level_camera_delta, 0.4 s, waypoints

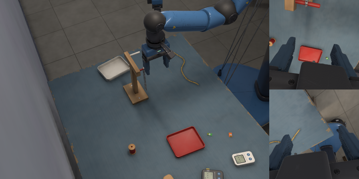R 29 1006 1311, 0 100 0, 0 0 100, 94. L 8 928 882, 0 100 0, 91 0 41, 72. Camera 1988, -6 77 64, 100 8 0

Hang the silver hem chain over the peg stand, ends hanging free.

R500500500 L510497487500500500522
